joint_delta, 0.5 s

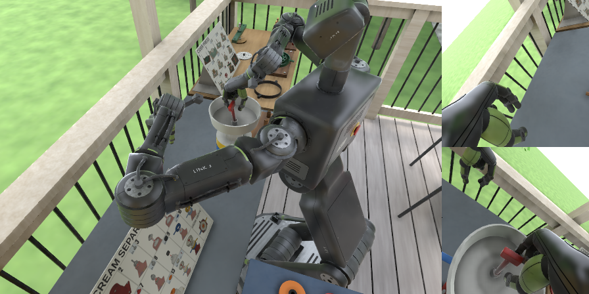R joints 98 23 -84 135 64 -92 92, 336 5 340, -1 0 -100, 94 35 -1, 17, tips 15 25 124, 15 70 126, 6 43 77, -10 40 66, -21 38 59. L joints 107 75 -104 130 67 -64 51, 424 257 311, -1 0 -100, -98 18 1, 33, tips 15 -22 124, 23 -70 125, 6 -71 125, -10 -40 66, -21 -39 60. Torso joints 446. Base. Camera -175 636 964, 47 -51 -72, -74 -67 -1

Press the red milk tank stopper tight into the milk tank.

R528475529477542476507501t500500500i500500500m500500499r500501499l500500500 L500501500500500500500501t500500500i500500500m500499500r500500499l500500500 B500500500
